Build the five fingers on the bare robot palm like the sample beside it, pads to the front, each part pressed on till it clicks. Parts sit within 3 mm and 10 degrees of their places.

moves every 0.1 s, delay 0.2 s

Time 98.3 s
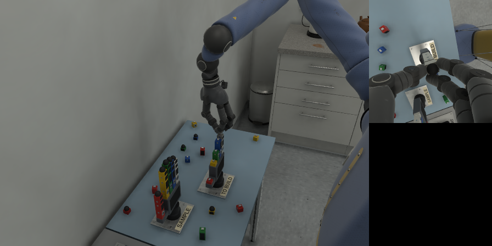C534 R524671498516599494573484433005t500484675i515519678m485502676e599553559

R501500497
R501501498499501501500
R500503498
R500505498
R501506498
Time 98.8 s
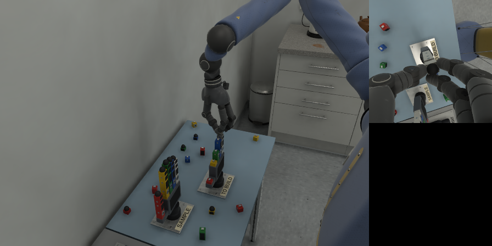C534 R524672497512599493573486433005t500484675i515519678m485502676e602555561

R501505498t500523488i500471486
R501505499t500527486i500468485m500491496
Rt500530483i500466483m500488494
Rt500532481i500464481m500486493
hold
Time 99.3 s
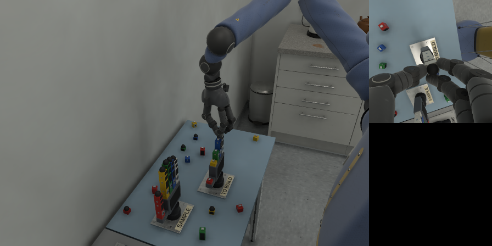C534 R524674497512599492573486433005t500484675i515519678m485502676e601556562

Rt500531482m500487494
R501506498
R501510498
R501512498
R501509498i500468486m500479487
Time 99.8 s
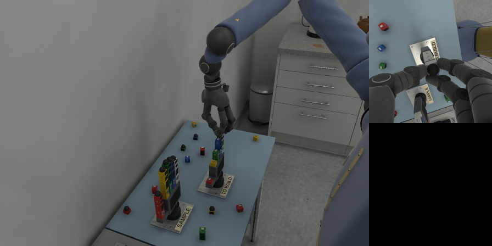C534 R524674497512599492573486433004t500485674i515520678m485502675e601556562

R501510498
hold
hold
R502504499
R502499499500500501500e504499502
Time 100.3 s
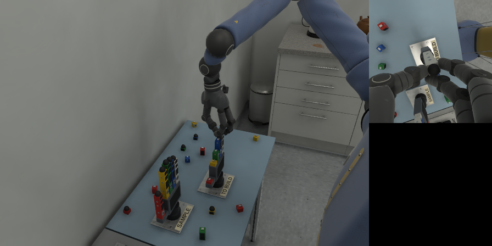C534 R523675497512599493573486433002t500486673i515521677m485500674e600557562

R502497498e504498501
R502496498
R501496498t500527486i500468487m500483491
R501496498t500528485i500468486m500483490
Rt500529484i500466485m500482489
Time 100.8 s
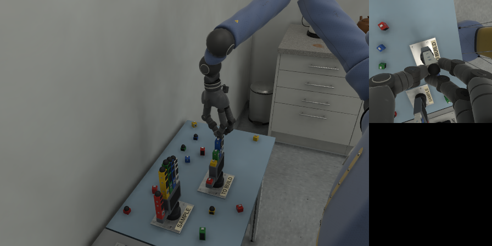C534 R523675497512599493573486433002t500486673i515521678m485500674e601556562

Rt500530483i500467485
Rt500523488i500474490m500486492
R500499497t500508497i500491498m500495498
R500500496t500499500i500501500m500501500
Rt500498500i500502500m500502500
Rt500497500i500503500m500503500
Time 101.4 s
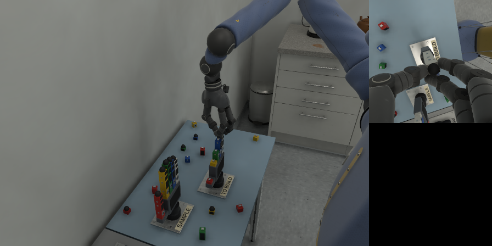C534 R524675497512599493573486433003t500485674i515521679m485500674e601556562

Rt500497500i500504500m500505500
Rt500485501i500511499m500525502
R500495499t500483502i500508499m500526503
R500490501t500488502i500504499m500522503
R498480507500501500500t500497501m500512502
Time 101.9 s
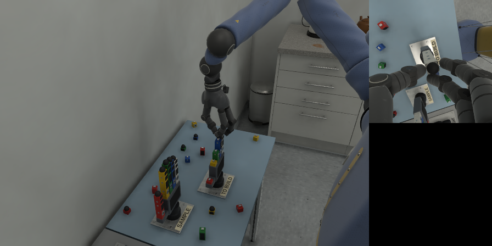C534 R523675497512599493573486433016t500478674i515527679m485507675e600556562

R496473516501503500500
R492476532502505501500e518492502
R489485544502507502500e520488500
R487493553502509502500e518488499
R485497555502509502500e513495502
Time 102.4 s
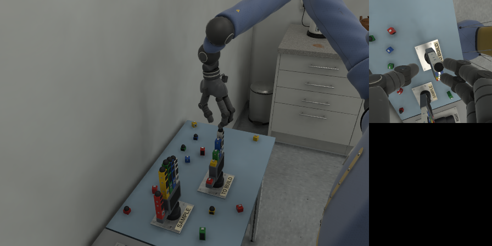C534 R521666505511599493570488430040t500468676i515531678m485530678e606553562

R485504556502509502500e508506507
R486511556503509502500e504519515
R486524557503509502500e499529519
R485537556503509502500e496531518
R486546556503509503500e494533517
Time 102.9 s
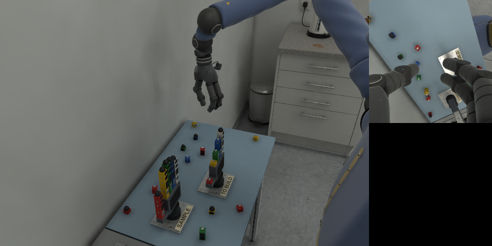C534 R514666535507600494558491419040t500468676i515531678m485530678e613553564

R486549556503509503500e492534516
R486550556502509503500e490536515
R485551556502509503500e489537514
R485552556503509503500e487537512
R486551555503509503500e486538510
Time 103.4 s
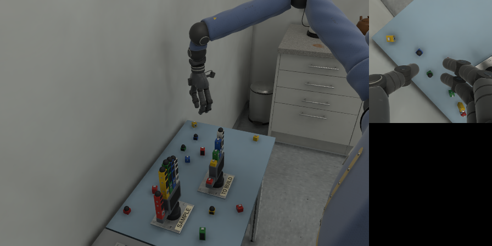C534 R507690566503600495544494411040t500468676i515531678m485530678e610569573

R487547549502508503500e486536508
R490541542502507503500
R493528527502505503500
R497515512e497520505
R499504503e499514504
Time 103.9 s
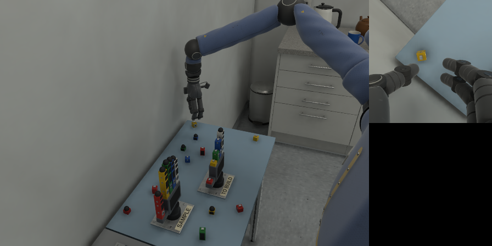C534 R500716594499600497530497405040t500468676i515531678m485530678e602586577

hold
hold
hold
hold
hold
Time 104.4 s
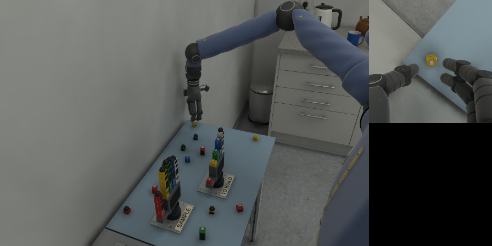C534 R500720598497600498528499404040t500468676i515531678m485530678e603591579

R500498498
hold
R500498498
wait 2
R500506499t500503500i500496500m500496500e497512502
R501513499t500504500i500495500m500495500e496520504
R501519500e495519503
R500518500t500504500i500495500m500495500
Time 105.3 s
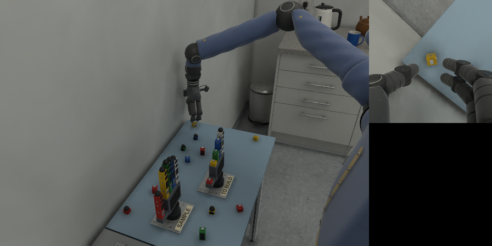C534 R499720598497600498529499404040t500468676i515531678m485530678e602592579

R500513498t500504500i500495500m500495500
R501507498m500495500
R501502499t500504500i500495500m500495500
Rt500504500i500495500m500495500
Rm500495500
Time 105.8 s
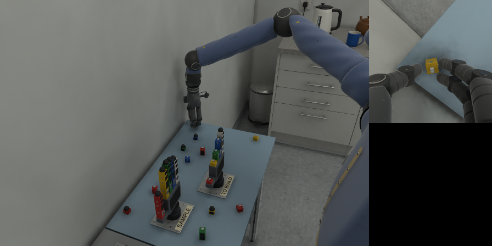C534 R499730598497600498529499404025t500475676i515523678m485522678e601598580

Rt500504501i500495500m500495500
Rt500499500i500500501m500495500
Ri500501500m500495500
Rt500498500m500495500
Ri500500499m500495500
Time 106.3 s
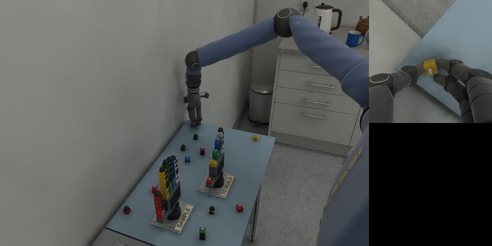C534 R499730598497600498529499404016t500478677i515519679m485515678e601598580

Rm500495500
Rt500507498i500494498m500495498
Rt500522491i500483494m500486493
Rt500501500i500500501m500498500
Rt500511496i500490496m500492497
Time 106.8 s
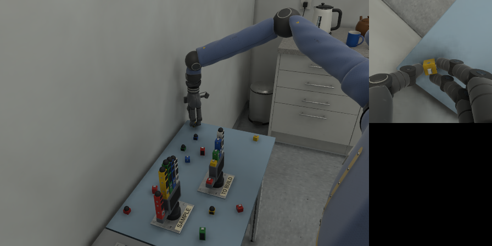C534 R499730598497600498529499404014t500477677i515519678m485508678e601598580

R501498498t500523489i500477490m500484492
R501495495t500534481i500469485m500476486
R502489488500499500500m500478488
R504475473500497499500t500532482i500468484
R507461458500494498500t500531483i500467484m500482491
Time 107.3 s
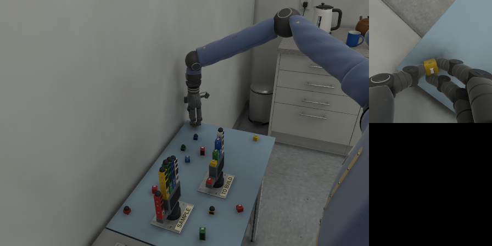C534 R500730598497600498528499404006t500482675i515518678m485502675e602598580

R509451445500492498500m500483491e505470493
R510448437499491498500e504467491
R510447433499491497500e503468490
R510447433499491497500e499470488
R511448433498490497500e497470486
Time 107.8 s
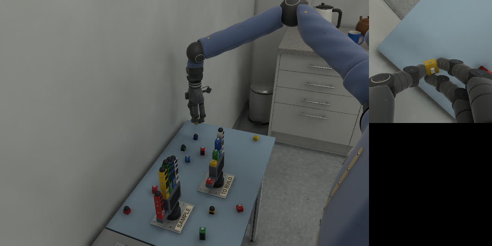C534 R502713578499600499537499407003t500483674i515519678m485500675e606584578

R511447433498490497500e496469484
R511447433498491497500e494470483
R510447432498491497500e492469481
R510448432498491497500i500466483m500484491e491470479
R510452433498490497500e490468476
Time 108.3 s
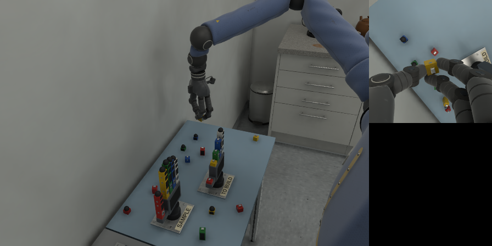C534 R508683540503600498554496416003t500483674i515519678m485500675e607567570

R510464433497490497500e490458466
R510478433497491497500e487461465
R511497433498491497500e479482475
R510514435497491497500e471501485
R508532446497492497500
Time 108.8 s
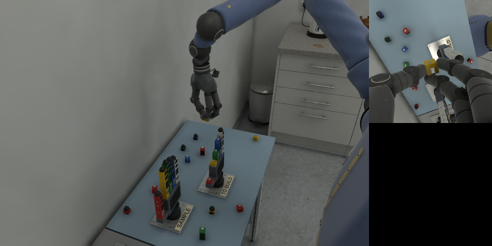C534 R512662505507600496567492427003t500483674i515518678m485500675e602546555

R506543457498494498500
R505546473498497499500e471535508
R503541486i500466481m500485492
R502528496
R501514498
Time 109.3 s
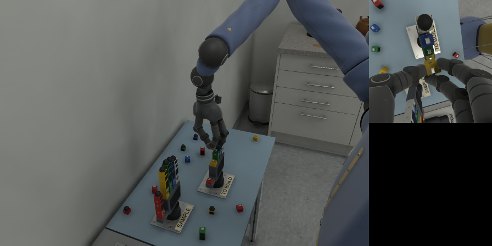C534 R515679480512599495576488436003t500483674i515518678m485500675e584553550

R501504498
hold
hold
hold
hold
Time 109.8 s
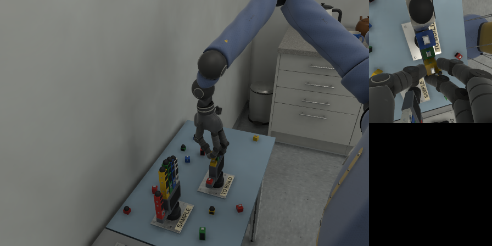C534 R516687479511599494576487436003t500483674i515518677m485500675e581559553

hold
R501502499498497499500i500465481m500486493
R501505499497496498500
R501507500498497498500
R500507499
R500507498
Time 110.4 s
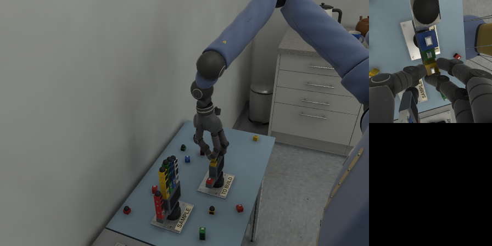C534 R516688479513599492577485438003t500483674i515518678m485500675e581561554

R500507498
R500504499
hold
hold
R500507499t500530484i500464480m500486493
R500511499
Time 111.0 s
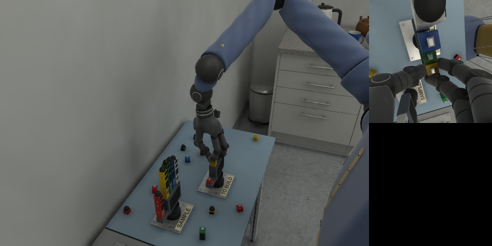C534 R516691479514599491578484439003t500484674i515519677m485500675e580563554

R500512499t500531483i500470487m500479488
R501512499
R501512499
R501512499
hold
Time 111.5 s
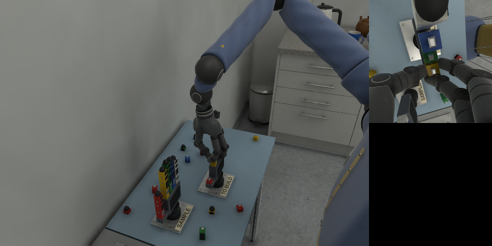C534 R516692479514599492578484439003t500485673i515520677m485499674e579564554

hold
R501505499
R501500499
R501498499e504498502
R501496498
R501496498
hold
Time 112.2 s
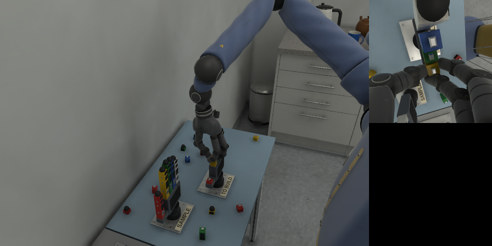C534 R516692479515599492578483439003t500485673i515520677m485500675e579563554

hold
R500498498t500516493i500484495m500490494
R500499497t500501500i500499500m500499500
R500496497t500499500i500501500m500502500
R500490498500502500500t500498500i500503500m500503500
R498480502501507500500t500497499i500503499m500504499
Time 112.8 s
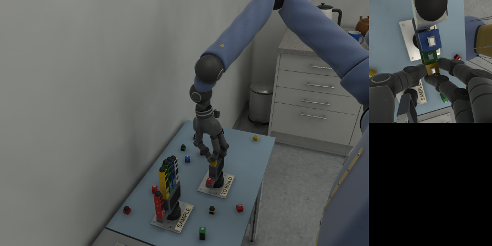C534 R516691479514599492578484439005t500483675i515521678m485500676e579563553

R496473507502514500500t500491500i500508500m500514501
R493477514504526500500t500486501i500511500m500527502e512493504
R490485520506535499500t500489502i500507500e509499505
R487493524506541499500i500502500m500518502e506506508
R486498526507543499500m500508501e504510509
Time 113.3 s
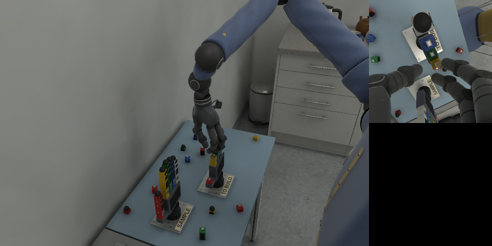C534 R514681484512599492557487419029t500472675i515530678m485518677e584559554

R486499526507544499500i500499500e504509509
R487499525506544500500e504511509
R487500524506544501500m500501500e505505507
R487503525506544501500e504497501
R487513525505545501500e500505503
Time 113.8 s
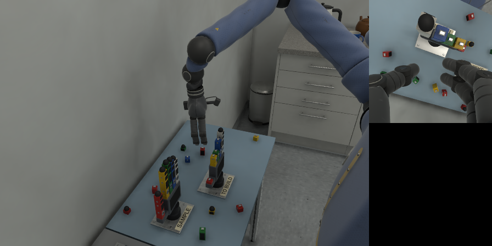C534 R506681498509599494481496402039t500468676i515530678m485530678e587562559

R486524525505545501500e496521510
R486538526504544501500e493534515
R486546526504544502500e493539516
R487550526503544502500e493542516
R488549525503543503500e494542515
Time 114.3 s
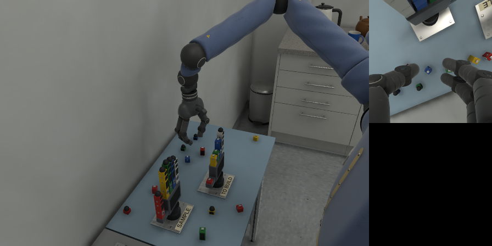C534 R499694513505600497415503448040t500468676i515530678m485530678e586569562

R489546522503539503500e494540513
R491541518502533503500e495536510
R494528511502522502500
R497514505501512502500
R499504500
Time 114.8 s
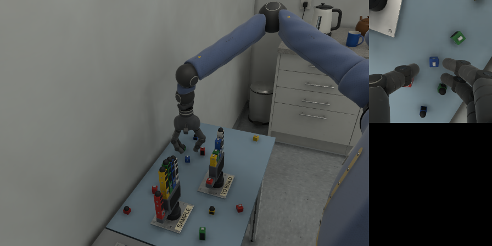C534 R493719526502600499401502516040t500468676i515530678m485530678e583589569

R500500499
hold
hold
R501506499501501500500t500503500i500496500m500496500
R501513499t500504500i500495500m500495500
R501518498m500495500
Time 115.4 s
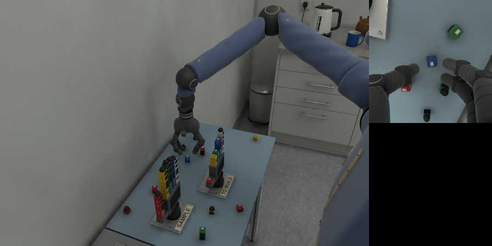C534 R492721527500600500402500522040t500468676i515530678m485530678e583592570

R501519498t500504500i500495500m500495500
R501514499t500504500i500495500m500495500
R500508499m500495500e497506500
R500503498t500504500i500495500m500495500e497503499
Rt500504500i500495500m500495500e499502500
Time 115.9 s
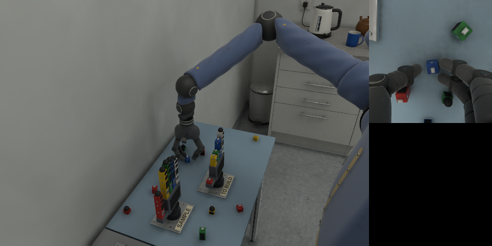C534 R493730527500600500403500523028t500474676i515524678m485524678e581598570

Rm500495500
Rt500504501i500495500m500495500
Rt500499500i500501500m500495500
Rm500495500
Ri500501500m500494500
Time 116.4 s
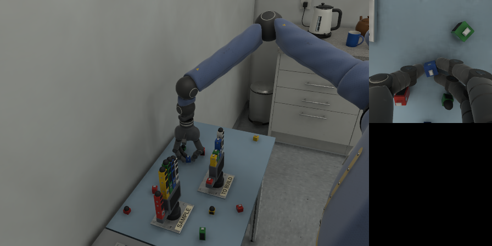C534 R492731527500600500403500523017t500478676i515519678m485517678e580598570

Rm500494500
Rm500494500
Rt500506498i500494498m500495497
Rt500521491i500483493m500485492
Rt500500501i500498500m500498500
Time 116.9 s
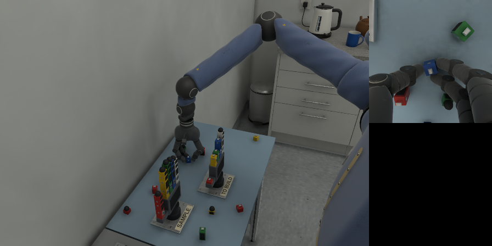C534 R492731527500600500403500523016t500477676i515520678m485510679e580598570

R501495498500498500500t500510496i500489496m500492497
R503488496500494500500t500523489i500477490m500484493
R507475491500483499500t500534481i500469485m500477487
R511462485500473499500e506472495
R514452481500464499500i500468485m500481490e509463493
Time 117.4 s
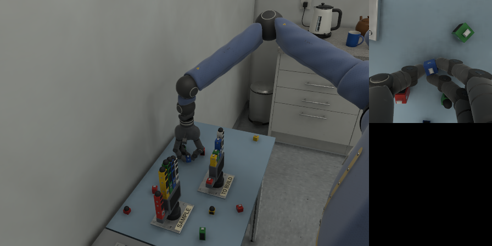C534 R493730526500600500402500521008t500480675i515518678m485503676e581597570

R516449479499459498500i500468484m500482490e510461492
R517448479499457497500i500467484m500483491e511461491
R517447479499456497500e512462490
R517447479498456498500e514462489
R516447479498456498500e515462488
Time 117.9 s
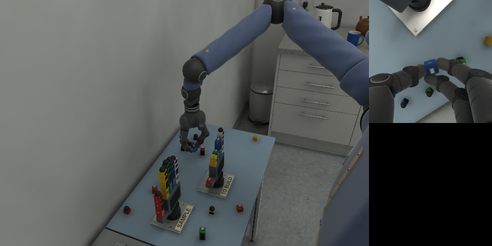C534 R499708518501600500407501463004t500483674i515518678m485499675e586577566

R517447479498456498500e515463487
R517448478497457497500e515464486
R516449478497457497500e515466485
R516454478497456498500e515469485
R517466478497456498500e512476488
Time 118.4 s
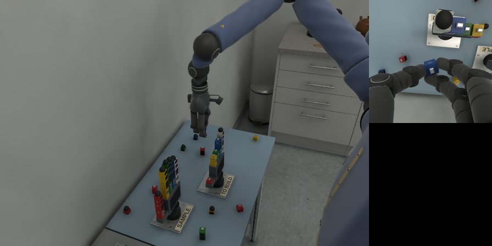C534 R508681507504600499463501407004t500483674i515518678m485499675e595556559

R517480479497457498500e507483490
R516493480496458498500e503489493
R514501481496461499500i500466483m500484492e501494496
R511511484497471499500
R508517489498481499500
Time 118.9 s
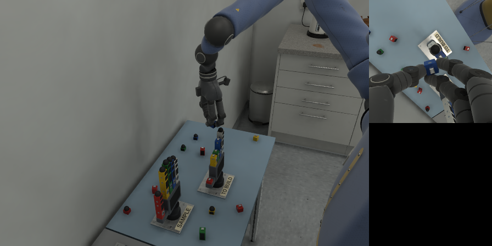C534 R517663496507600498548495413004t500483674i515518678m485499675e601544552

R504516494499490499500
R501511498
R501504499
R501500498
hold
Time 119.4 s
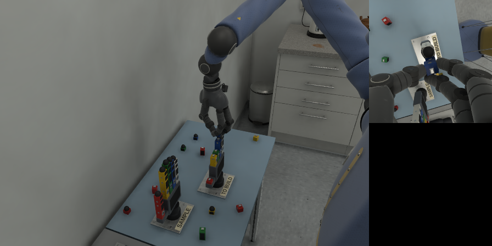C534 R521671491510600497573491433004t500483674i515518678m485499675e597545552

hold
R501503499500499500500
R502507499501498500500
R502508499
R501507498t500531483i500466482m500485492
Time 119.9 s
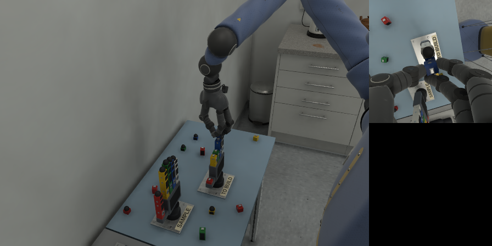C534 R521672491509600497574491433004t500483674i515518678m485499675e597546553

R501507498
R501507498e497504501
hold
hold
R500502499
